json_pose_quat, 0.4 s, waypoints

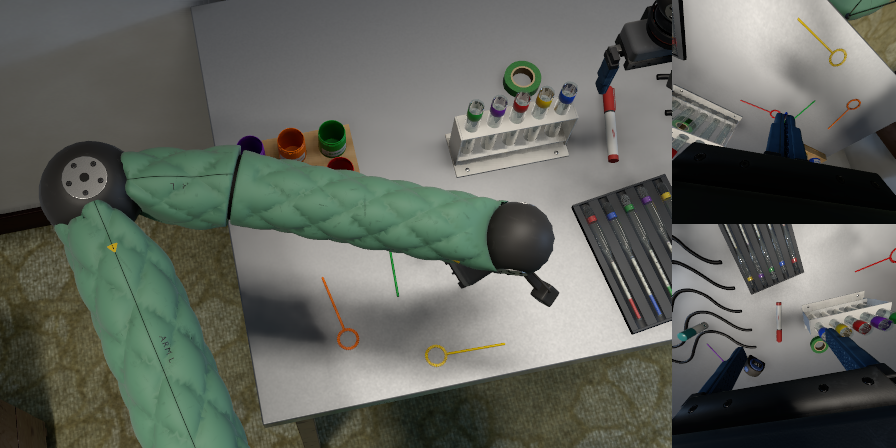R 699 -373 241, 0 0 -100, 0 100 0, 110. L 510 -85 158, 23 9 -97, -36 93 0, 2. Camera 126 167 1417, 35 -6 -93, -20 -98 -2
{"right": {"position": [0.699, -0.373, 0.241], "rotation": [0.001, 0.000, -1.000, -0.001], "gripper": 0.110}, "left": {"position": [0.510, -0.085, 0.158], "rotation": [0.124, -0.183, 0.975, 0.021], "gripper": 0.002}}

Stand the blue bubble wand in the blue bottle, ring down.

{"right": {"rotation": [0.001, 0.000, -1.000, 0.000]}, "left": {"position": [0.567, 0.017, 0.194], "rotation": [-0.062, -0.301, 0.952, -0.021], "gripper": 0.000}}
